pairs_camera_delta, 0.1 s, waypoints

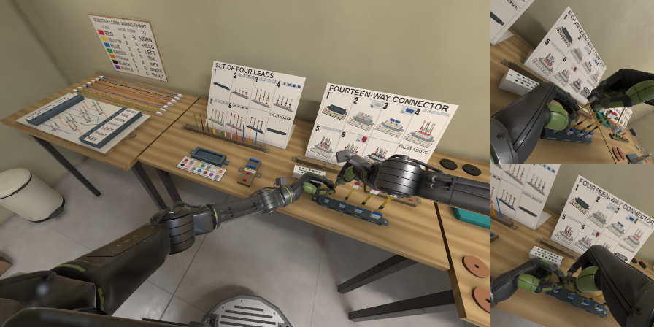R 292 50 604, -18 53 83, 41 -72 56, 0, tips 15 39 125, 17 56 126, 7 45 63, -10 42 56, -22 41 51. L 285 83 648, 96 24 -15, -28 73 -62, 0, tips 15 -40 124, 24 -54 126, 6 -52 125, -10 -43 58, -21 -41 52. Base. Head 6 49. Camera 1427, 0 -66 -75

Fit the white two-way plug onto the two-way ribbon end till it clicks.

R: position x=+0 y=+1 z=+1 rotation rx=-0.3 ry=+0.1 rz=-0.1 thumb thumb_x=+2 thumb_y=+14 thumb_z=-4 index index_x=+2 index_y=-13 index_z=-4 middle middle_x=+0 middle_y=+0 middle_z=+0 ring ring_x=+0 ring_y=+0 ring_z=+0 little little_x=+0 little_y=+0 little_z=+0 | L: position x=+0 y=+0 z=+0 rotation rx=+0.6 ry=+0.0 rz=+0.0 thumb thumb_x=-1 thumb_y=-6 thumb_z=-2 index index_x=-1 index_y=+4 index_z=-2 middle middle_x=+0 middle_y=+2 middle_z=-2 ring ring_x=+0 ring_y=+0 ring_z=+0 little little_x=+0 little_y=+0 little_z=-1 | base forward=+0 left=+0 turn_left=+0.0
